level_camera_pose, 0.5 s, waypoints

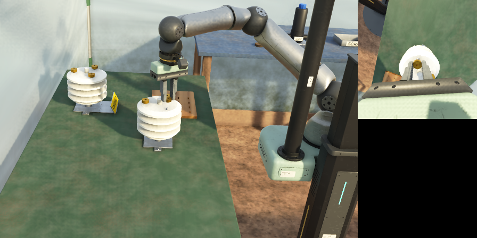R 2 583 1237, 1 100 0, -85 1 -53, 22. Base. Camera 774, 3 47 88, 100 -6 0
R500646559501600500415501447022 B500500500

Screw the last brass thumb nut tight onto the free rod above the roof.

R500650559500600500415500447000 B499500500
